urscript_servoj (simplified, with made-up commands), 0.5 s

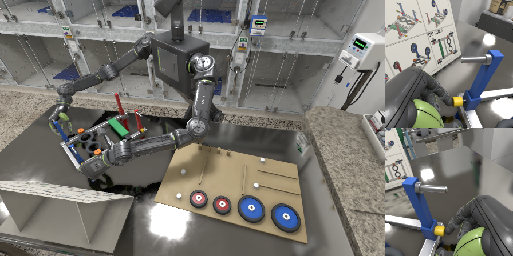R joints 52 31 -42 69 72 -48 32, 659 -141 37, 3 69 -73, 100 -4 0, 12, tips 15 27 124, 15 65 125, 6 44 74, -10 40 66, -21 39 60. L joints 61 36 -62 69 86 -37 34, 659 127 36, 2 -72 -69, -100 -3 1, 12, tips 15 -27 124, 15 -66 125, 7 -43 74, -10 -40 66, -21 -39 59. Torso joints 435. Base. Camera 698 782 725, -51 -51 -69, -71 70 1
right: servoj([0.9112, 0.5465, -0.7374, 1.2128, 1.2573, -0.8406, 0.5533])
right: rq_move(222)
right: set_thumb([0.015, 0.027, 0.124])
right: set_index([0.015, 0.065, 0.125])
right: set_middle([0.006, 0.044, 0.074])
right: set_ring([-0.010, 0.040, 0.066])
right: set_little([-0.021, 0.039, 0.060])
left: servoj([1.0619, 0.6283, -1.0858, 1.2001, 1.5085, -0.6371, 0.5957])
left: rq_move(222)
left: set_thumb([0.015, -0.027, 0.124])
left: set_index([0.015, -0.066, 0.125])
left: set_middle([0.007, -0.043, 0.074])
left: set_ring([-0.010, -0.040, 0.066])
left: set_little([-0.021, -0.039, 0.059])
set_torso([0.435])
set_base([0.000, 0.000, 0.0000])

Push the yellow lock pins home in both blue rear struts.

right: servoj([0.9073, 0.5423, -0.7396, 1.2308, 1.2548, -0.8371, 0.5646])
right: rq_move(221)
right: set_thumb([0.014, 0.027, 0.125])
right: set_index([0.015, 0.065, 0.126])
right: set_middle([0.007, 0.044, 0.074])
right: set_little([-0.022, 0.039, 0.060])
left: servoj([1.0612, 0.6213, -1.0886, 1.2123, 1.5052, -0.6334, 0.6044])
left: rq_move(225)
left: set_thumb([0.015, -0.028, 0.124])
left: set_index([0.016, -0.064, 0.125])
left: set_middle([0.006, -0.043, 0.074])
left: set_little([-0.021, -0.040, 0.059])
set_base([0.000, 0.000, 0.0001])
